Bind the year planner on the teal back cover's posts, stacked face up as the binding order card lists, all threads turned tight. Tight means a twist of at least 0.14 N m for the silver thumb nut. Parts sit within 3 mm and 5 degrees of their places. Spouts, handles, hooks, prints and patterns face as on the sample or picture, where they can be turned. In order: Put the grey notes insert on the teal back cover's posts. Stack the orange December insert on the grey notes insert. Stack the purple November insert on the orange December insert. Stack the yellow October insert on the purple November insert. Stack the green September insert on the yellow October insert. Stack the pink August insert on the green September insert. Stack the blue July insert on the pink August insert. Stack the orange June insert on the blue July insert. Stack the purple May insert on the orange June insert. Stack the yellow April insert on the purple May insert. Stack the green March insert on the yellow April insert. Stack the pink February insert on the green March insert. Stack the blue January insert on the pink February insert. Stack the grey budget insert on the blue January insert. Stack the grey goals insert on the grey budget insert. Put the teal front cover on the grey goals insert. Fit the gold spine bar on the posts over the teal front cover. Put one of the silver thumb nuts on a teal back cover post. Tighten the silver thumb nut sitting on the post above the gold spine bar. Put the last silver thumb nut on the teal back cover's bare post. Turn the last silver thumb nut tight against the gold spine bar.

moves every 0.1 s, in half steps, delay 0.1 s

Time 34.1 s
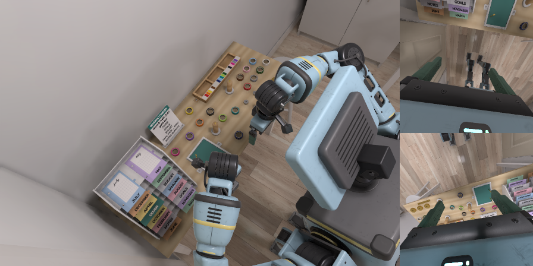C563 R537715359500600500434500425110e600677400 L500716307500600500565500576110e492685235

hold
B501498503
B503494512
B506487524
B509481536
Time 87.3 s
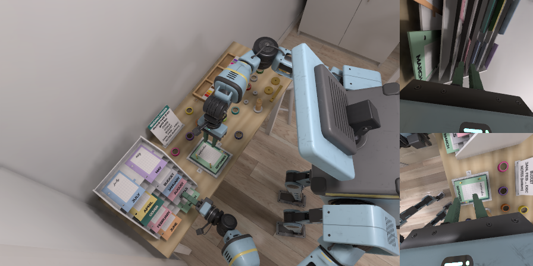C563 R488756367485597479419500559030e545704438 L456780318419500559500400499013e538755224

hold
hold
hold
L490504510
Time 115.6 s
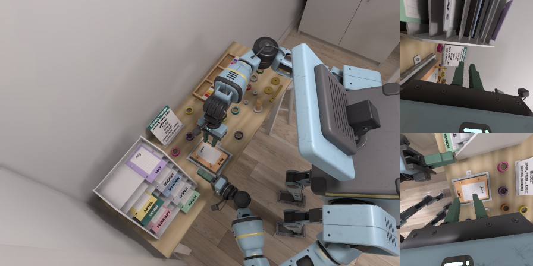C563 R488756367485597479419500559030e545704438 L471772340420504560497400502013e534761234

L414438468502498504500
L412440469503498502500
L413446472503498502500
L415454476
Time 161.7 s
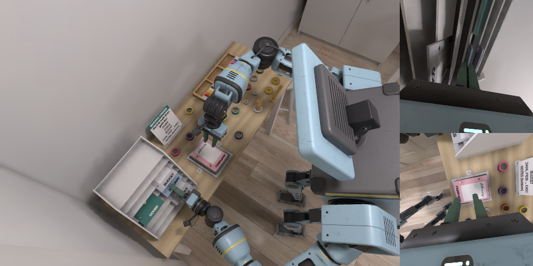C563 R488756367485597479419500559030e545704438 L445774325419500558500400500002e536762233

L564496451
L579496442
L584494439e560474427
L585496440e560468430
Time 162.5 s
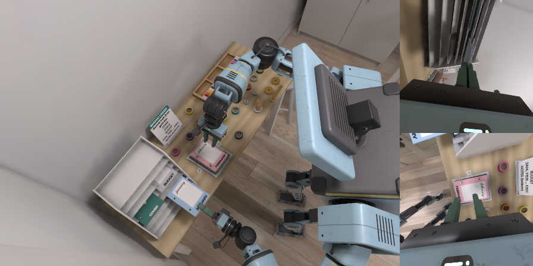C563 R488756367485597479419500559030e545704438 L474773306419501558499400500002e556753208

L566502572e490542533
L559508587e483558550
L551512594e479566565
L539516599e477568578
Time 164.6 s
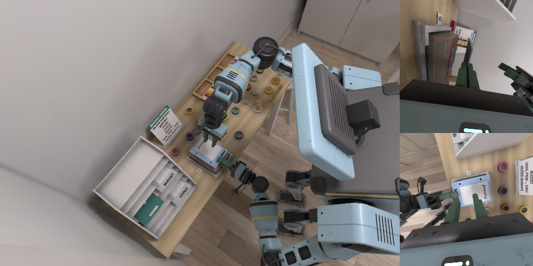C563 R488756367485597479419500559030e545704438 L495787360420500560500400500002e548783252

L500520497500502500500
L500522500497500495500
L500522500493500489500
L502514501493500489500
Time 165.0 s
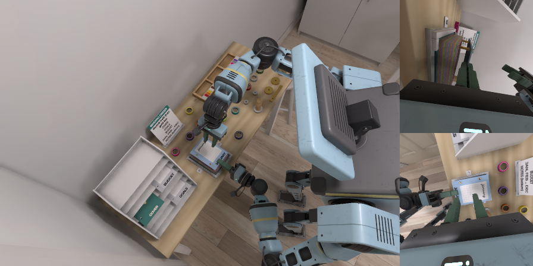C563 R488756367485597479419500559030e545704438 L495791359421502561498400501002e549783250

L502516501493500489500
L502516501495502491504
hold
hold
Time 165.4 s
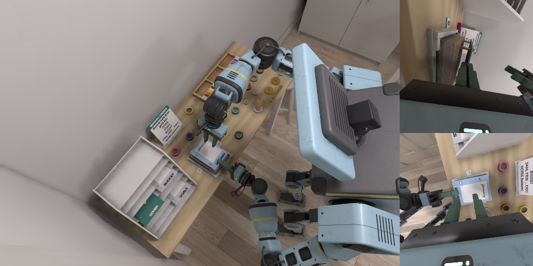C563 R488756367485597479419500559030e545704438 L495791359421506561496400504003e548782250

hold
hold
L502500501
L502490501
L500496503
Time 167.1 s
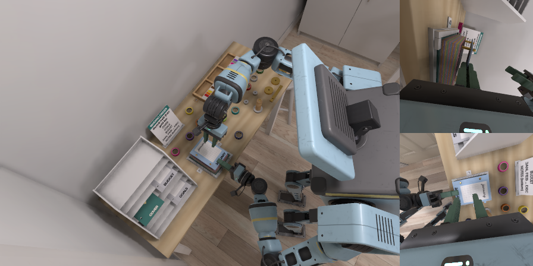C563 R488756367485597479419500559030e545704438 L495791360421507561494400504003e548782250

L502512501
L502518501
L500516500
hold
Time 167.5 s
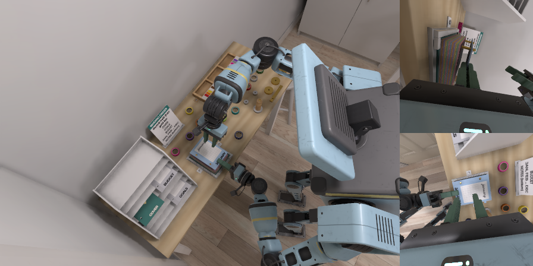C563 R488756367485597479419500559030e545704438 L495792360421507561494400504003e548783250

hold
hold
L500494500
L500482500
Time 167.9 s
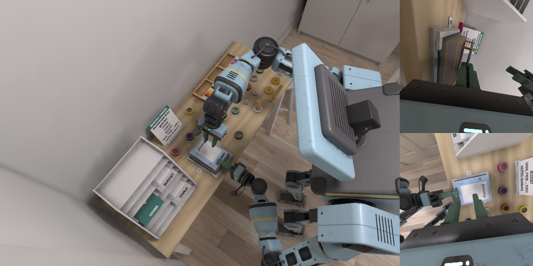C563 R488756367485597479419500559030e545704438 L495792360421507561494400504003e548783250

L499484502
L499494502498498499500
L499496502500498500504e493494502
hold
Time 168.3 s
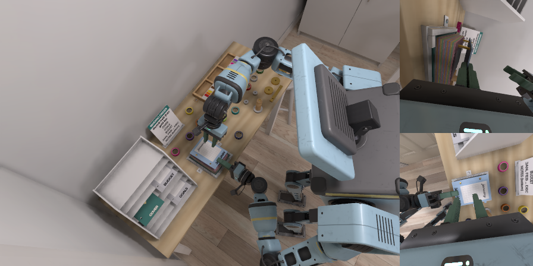C563 R488756367485597479419500559030e545704438 L495790360421508561493400505002e547782250

hold
hold
hold
hold
L500510500
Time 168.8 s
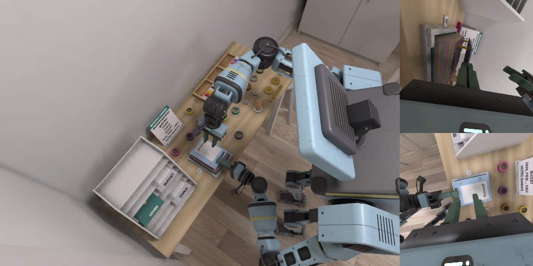C563 R488756367485597479419500559030e545704438 L494789360421508561493400504002e546781250

L500518500
L500520500
L500514500
hold
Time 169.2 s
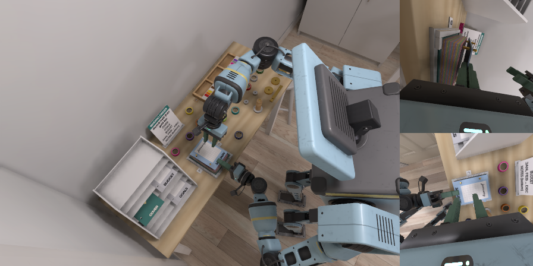C563 R488756367485597479419500559030e545704438 L494793360421508561493400504002e547782251

L500502500
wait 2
L500500500500500500510
L500500500500500500507
hold
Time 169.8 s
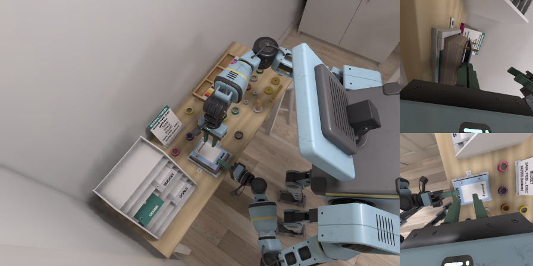C563 R488756367485597479419500559030e545704438 L495793360421508561493400504004e547782251

hold
L507500495
L516500487
L526500477
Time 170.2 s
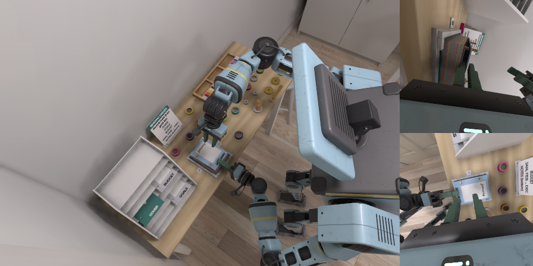C563 R488756367485597479419500559030e545704438 L495793360421508561493400504008e548782250

L536496464
L521488458
L488480457
L452468457502500501505
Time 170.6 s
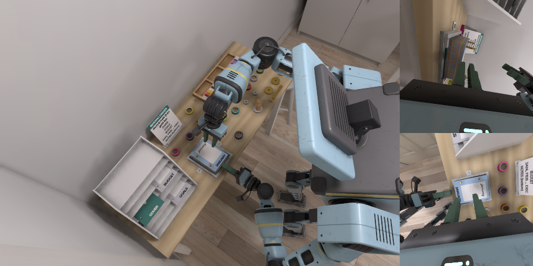C563 R488756367485597479419500559030e545704438 L501792353421509561493400505008e551782243

L426460455502498504500
L417456453502498504500e467454464
L414454450502500504500e469450465
L413454449503500505500e475454467
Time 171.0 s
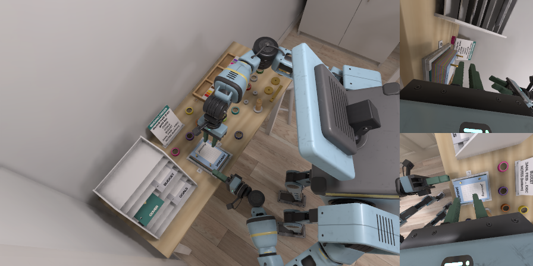C563 R488756367485597479419500559030e545704438 L487784343420506560495400503013e546774235

L411456451503498505500
L413456452502498504500
L412456454502498504500
L411460458503498502500
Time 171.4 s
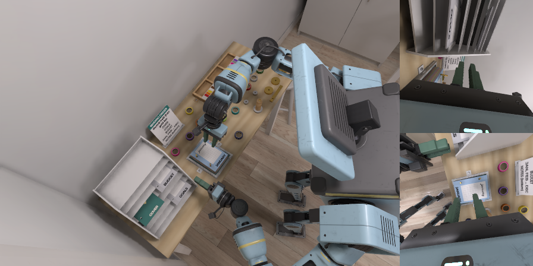C563 R488756367485597479419500559030e545704438 L468774332420502559498400501013e541764229

L415468466503500502500
L429478477
L449490490
L471496498
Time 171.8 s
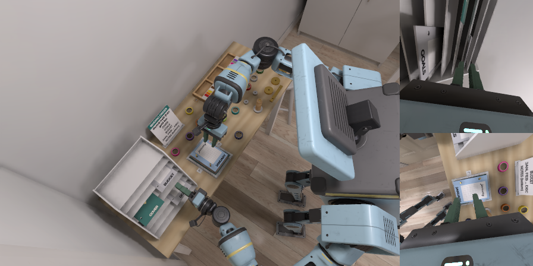C563 R488756367485597479419500559030e545704438 L450767325419500559500400499013e537759229

hold
hold
hold
hold
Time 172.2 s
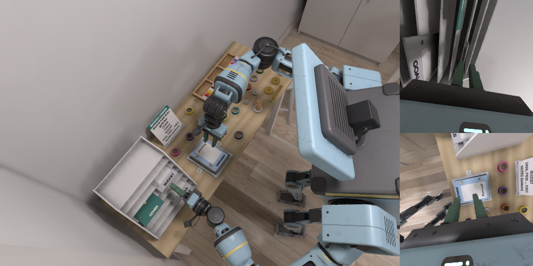C563 R488756367485597479419500559030e545704438 L446766324419500559500400499013e536759230

L487506510
L475508519
L469506524
L471502521
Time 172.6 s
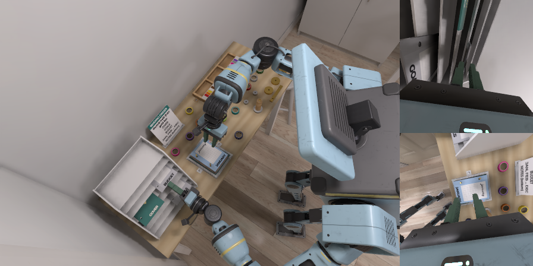C563 R488756367485597479419500559030e545704438 L443767327419500559500400499013e535760233

L483500512
hold
hold
L500500500500498500496
hold
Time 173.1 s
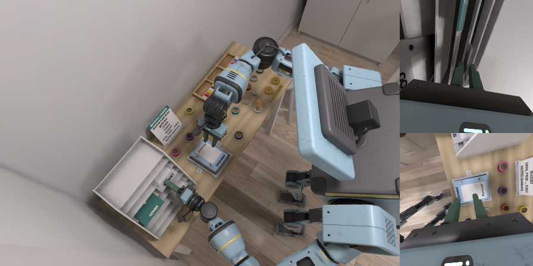C563 R488756367485597479419500559030e545704438 L440767329419500559500400499013e532760237

L502500501500500500496
L501500498500500500497
hold
L500500500500500500497
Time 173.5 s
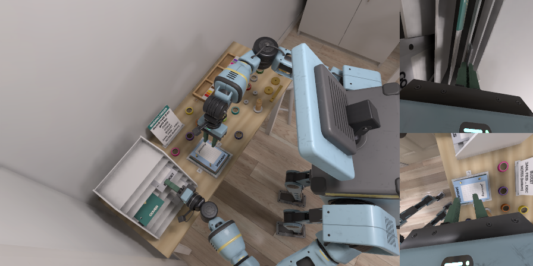C563 R488756367485597479419500559030e545704438 L440767329419500559500400500003e532760237

hold
hold
L501500498500500500504
L511500493
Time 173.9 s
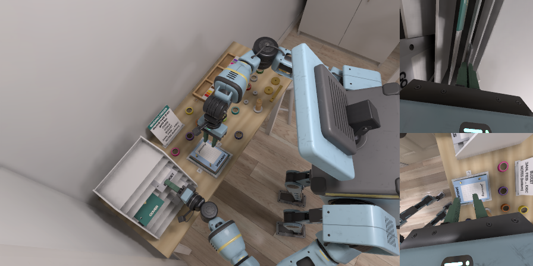C563 R488756367485597479419500559030e545704438 L440767329419500559500400500002e532760237

L524500483
L544498466
L564496451
L579496442
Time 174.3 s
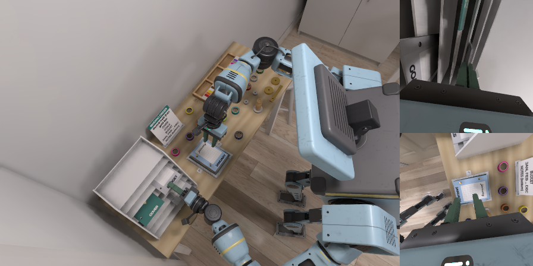C563 R488756367485597479419500559030e545704438 L445767325419500558500400500002e535760232

L585494440
L587494438
L584496444
L579498473
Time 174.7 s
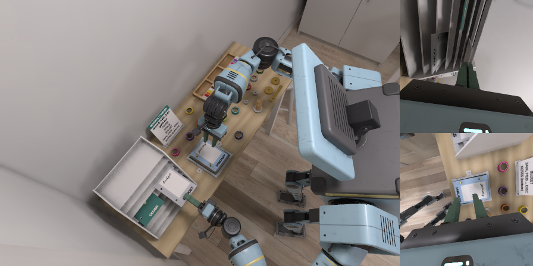C563 R488756367485597479419500559030e545704438 L463767312419500558500400500002e548756216

L572498508
L569502544
L567504570
L563512585
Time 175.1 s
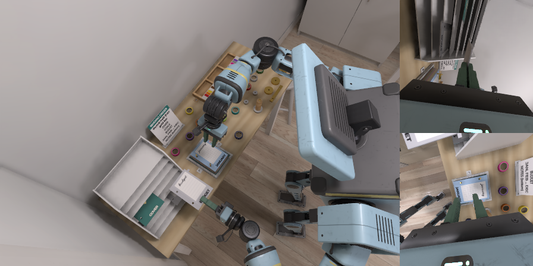C563 R488756367485597479419500559030e545704438 L479766313419500559500400500002e554756211

L556518590e479560565
L544528593e481562576
L531534596e484564584
L521544596e491564589
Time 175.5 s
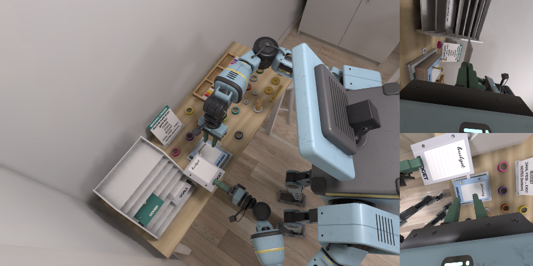C563 R488756367485597479419500559030e545704438 L491770332419500559500400500002e550768224

L514550592e495556590
L508548587e499546586
L505544578e501536577
L502534555501500498500e502524555
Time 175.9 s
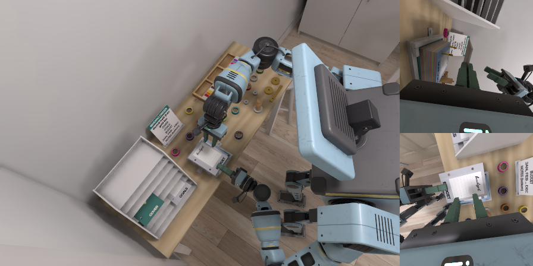C563 R488756367485597479419500559030e545704438 L495780352419499559501400500002e549781244

L501522534
L500514516
L500510503
hold
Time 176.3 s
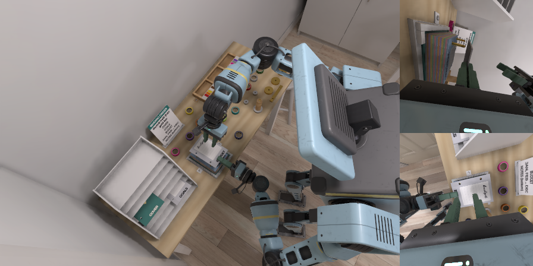C563 R488756367485597479419500559030e545704438 L495786361419500559500400499002e550784252

L500502500
hold
L500500500
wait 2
L497502498
L495506496
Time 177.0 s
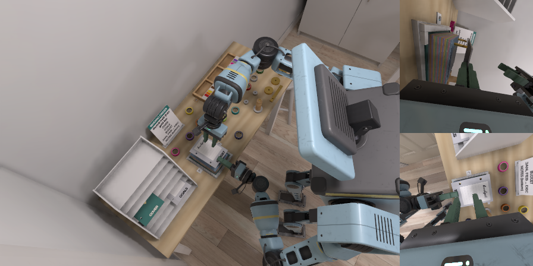C563 R488756367485597479419500559030e545704438 L495787361419500559500400499002e550785252

L497512498
L500518500500502500500
L500520500495502496500
L500518500492500491500
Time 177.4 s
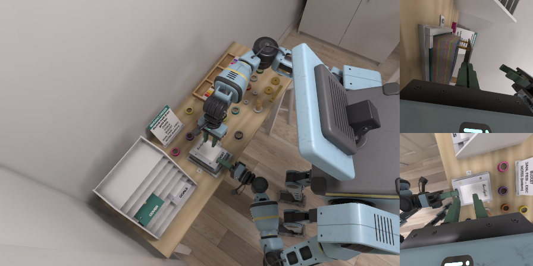C563 R488756367485597479419500559030e545704438 L494789360419500559500400499002e551785252

L499510502493500489500
L500508503496500492500
L500504500498500496500
L500502500498500499500
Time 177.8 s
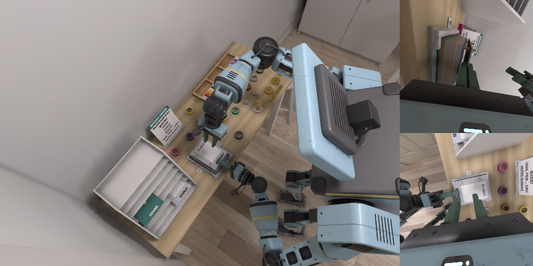C563 R488756367485597479419500559030e545704438 L494792360420508559493400504002e549784252

hold
hold
L500500500500500500510
L500500500500500500507
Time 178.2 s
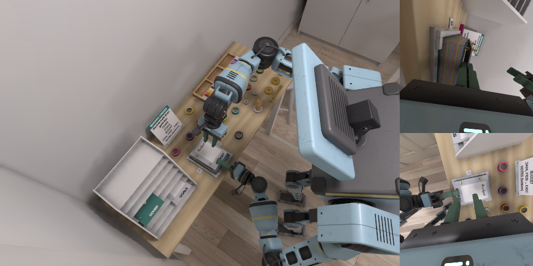C563 R488756367485597479419500559030e545704438 L494792360420509559493400505002e549784252

hold
hold
L501500498
L512498491
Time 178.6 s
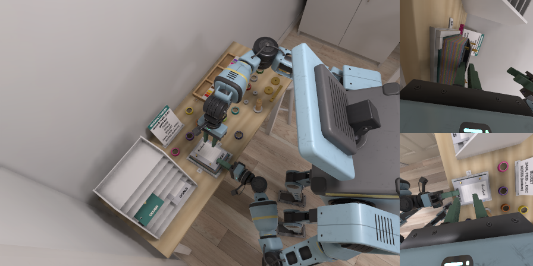C563 R488756367485597479419500559030e545704438 L494792360420509559493400505008e549784252

L522498482
L533500468
L533500455
L505496445502500501500
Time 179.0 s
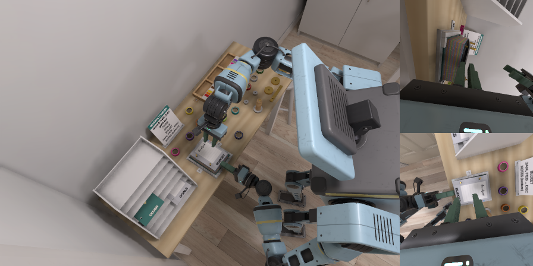C563 R488756367485597479419500559030e545704438 L500792355420509559493400505008e552784248

L468492437502500504506e495468442
L440492430502500504500
L427490425503500505500
L424488422503500505500
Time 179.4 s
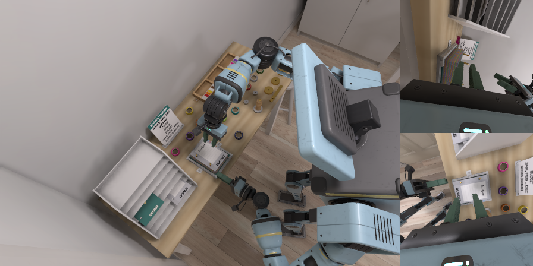C563 R488756367485597479419500559030e545704438 L492791341420506559495400503014e552778236

L424488422503500505500
L421488423503500505500
L420490427503500505500
L420492437
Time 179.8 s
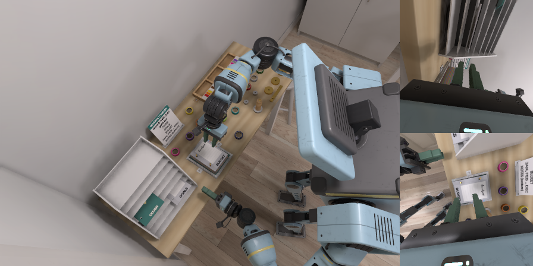C563 R488756367485597479419500559030e545704438 L475788324419502559499400501014e552771225

L423494452502498501500e487484494
L438494472502498501500e483490505
L460498489
L481500498
